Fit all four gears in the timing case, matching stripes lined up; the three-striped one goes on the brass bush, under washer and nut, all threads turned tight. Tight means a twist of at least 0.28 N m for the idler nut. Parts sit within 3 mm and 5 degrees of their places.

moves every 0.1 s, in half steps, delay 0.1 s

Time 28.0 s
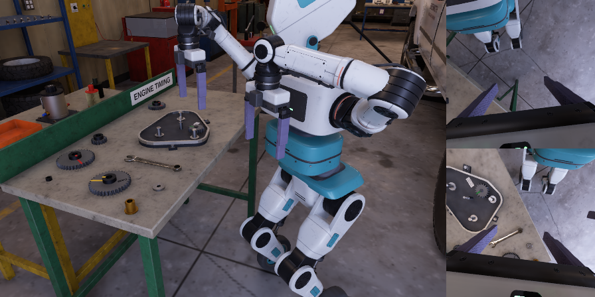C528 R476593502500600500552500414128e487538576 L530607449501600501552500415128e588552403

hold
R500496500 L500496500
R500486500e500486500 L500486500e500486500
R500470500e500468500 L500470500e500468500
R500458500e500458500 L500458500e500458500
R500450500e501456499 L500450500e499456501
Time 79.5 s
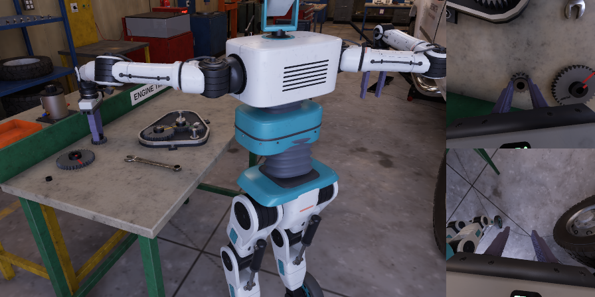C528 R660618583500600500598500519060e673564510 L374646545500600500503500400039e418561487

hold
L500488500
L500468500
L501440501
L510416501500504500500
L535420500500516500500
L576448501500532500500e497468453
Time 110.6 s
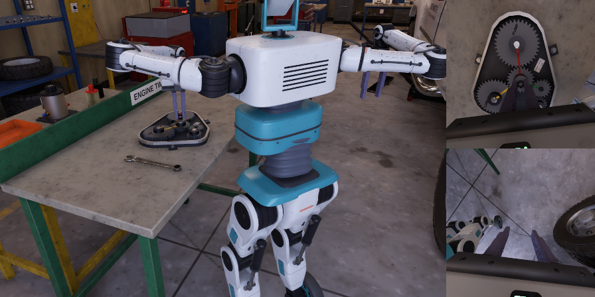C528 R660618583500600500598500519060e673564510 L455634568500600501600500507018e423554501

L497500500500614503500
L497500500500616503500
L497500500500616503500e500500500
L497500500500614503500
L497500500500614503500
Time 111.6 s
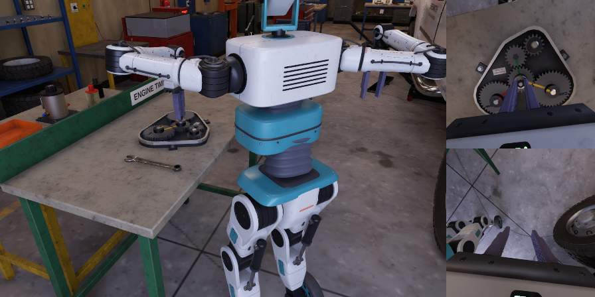C528 R660618583500600500598500519060e673564510 L455634568501600500448501415018e422556501

L499500501500614503500
L499500501500614503500
L499500501501614501500
L499500501501588501500
L499500501501542501500
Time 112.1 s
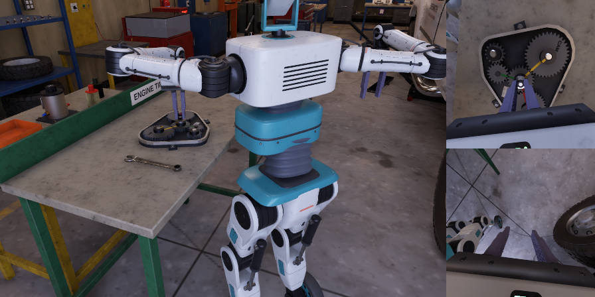C528 R660618583500600500598500519060e673564510 L455634568501600500400501507018e422557501

hold
hold
L499500501501500501514
hold
hold
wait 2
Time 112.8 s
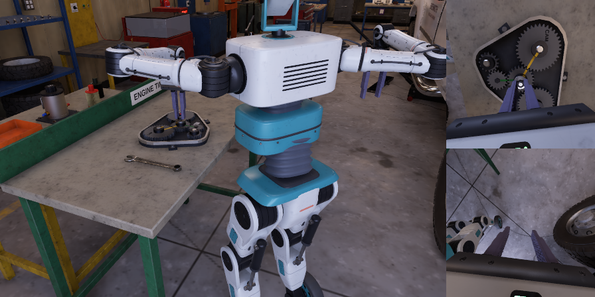C528 R660618583500600500598500519060e673564510 L455634568501600500403500526018e422558501

hold
L500500500500492500500e501490501
L500500500500452500500
L500500500500408500500
L501500499500390500500
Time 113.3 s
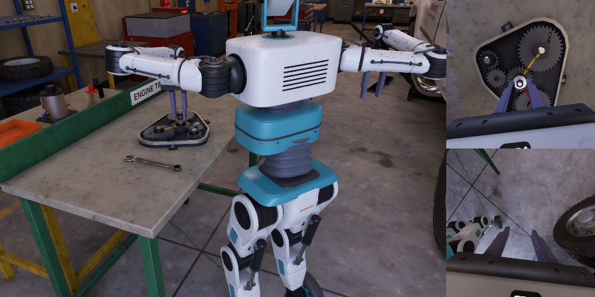C528 R660618583500600500598500519060e673565510 L455634568500600501401500510032e422556501

L501500499501386499500
L500500500501386499500e501492501
L500500500500386497500
L500500500500386497500
L500502500501386499500
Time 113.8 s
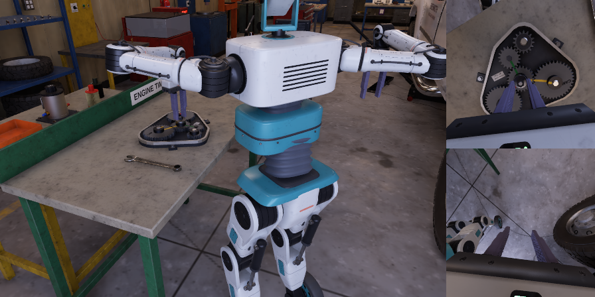C528 R660618583500600500598500519060e673564510 L455634568500600501444500417032e422556501

L500500500501386499500
L500500500500386497500e501492501
L500500500500386497500
L500500500500386500500
L500500500500386500500
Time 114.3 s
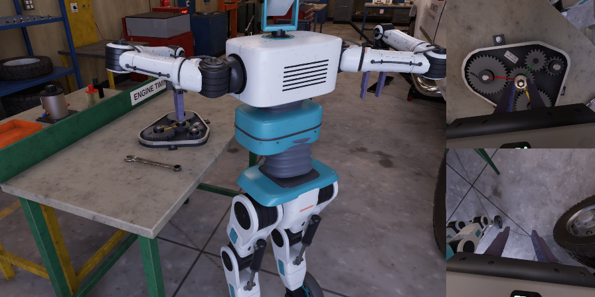C528 R660618583500600500598500519060e673564510 L455634568500600500547500412032e422555501

L500500500501386499500
L500500500501386499500e500490497
L500500500501386499500
L500500500501386499500
L500500500500386500500
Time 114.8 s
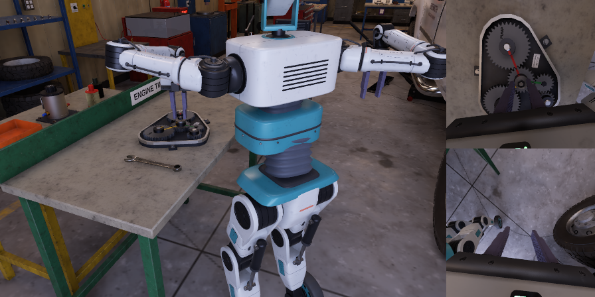C528 R660618583500600500598500519060e673564510 L455634568500600501600500501032e423554501

L500500500499386499500
L500500500501386499500e501494501
L500500500501386499500
L500498500501386499500
L500500500500386497500e503490503
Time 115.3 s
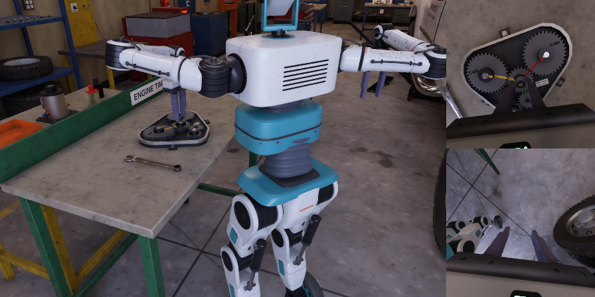C528 R660618583500600500598500519060e673564510 L455634568500600501545499589032e423553501

L500500500499394499500
L500500500500434500500
L500500500
L500500500500496500500
hold
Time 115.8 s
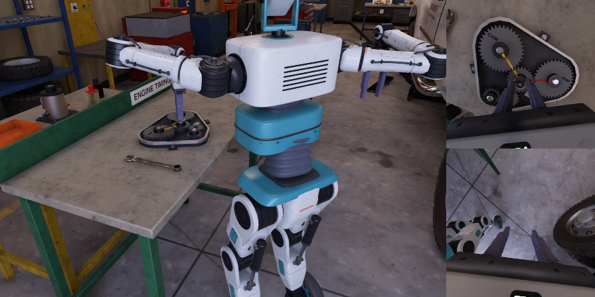C528 R660618583500600500598500519060e673564510 L455634568500600501474499597032e423551501

hold
L500500500500502500468
hold
hold
hold
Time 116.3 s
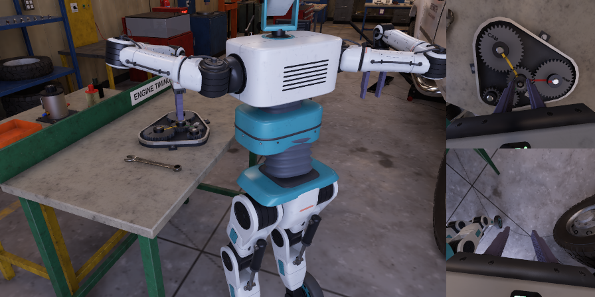C528 R660618583500600500598500519060e673564510 L455634568500600501474499597032e423551501

hold
hold
L499500501500508500500
L499500501500548500500
L499500501501592501500
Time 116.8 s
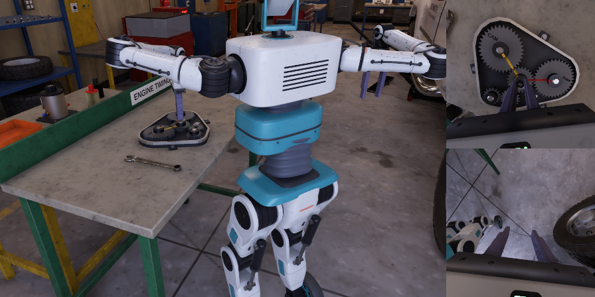C528 R660618583500600500598500519060e673564510 L455634568500600500476500597018e423552501

L499500501501610501500
L500500500500612503500
L500500500500614503500e500500500
L500500500500616503500
L500500500499614501500
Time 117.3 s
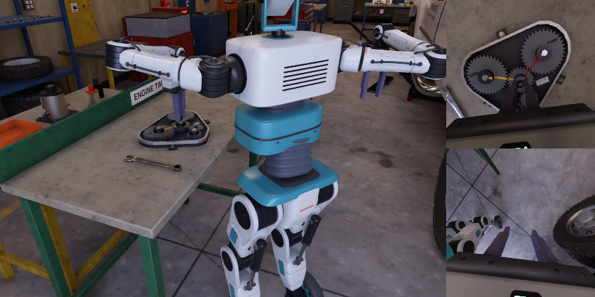C528 R660618583500600500598500519060e673564510 L455634568500600501568500573018e423553501

L500500500499614501500
L499500499499614501500e500500500
L497500500500614503500
L497500500500614503500
L497500500500614503500
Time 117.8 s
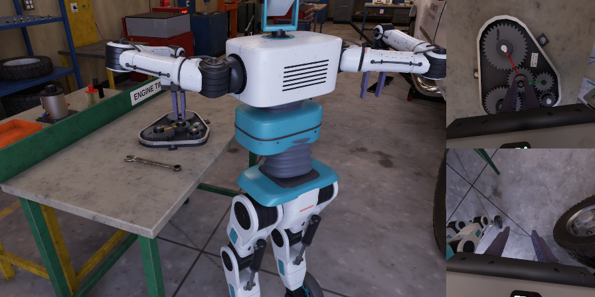C528 R660618583500600500598500519060e673565510 L455634568500600501596500473018e423554501

L497500500500614503500e500500500
L497500500500614503500
L497500500500614503500
L497500500500614503500
L497500500500614503500e500498500
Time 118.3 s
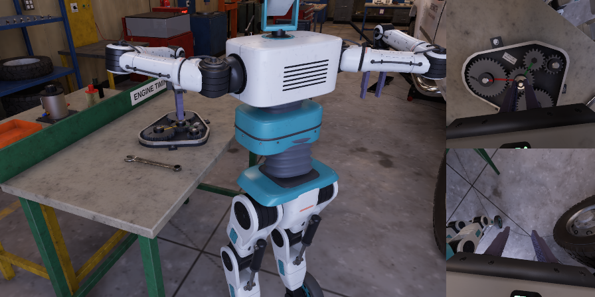C528 R660618583500600500598500519060e673564510 L455634568501600500521500402018e422556501

L497500500500614503500
L497500500500614503500
L497500500500614503500
L499500501500614503500
L499500501501614501500e500500500
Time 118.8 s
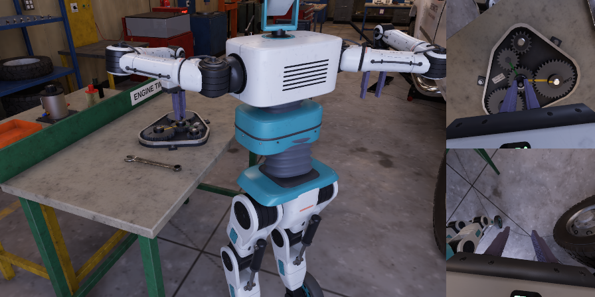C528 R660618583500600500598500519060e673564510 L455634568500600500423500437018e422557501

L499500501501616501500
L499500501500608503500
L499500501501566501500
L499500501501522501500
hold
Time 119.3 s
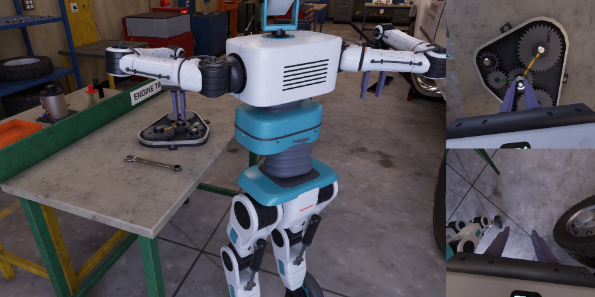C528 R660618583500600500598500519060e673564510 L455634568501600500403501525018e422558501

hold
L499500501501500501514
hold
hold
hold
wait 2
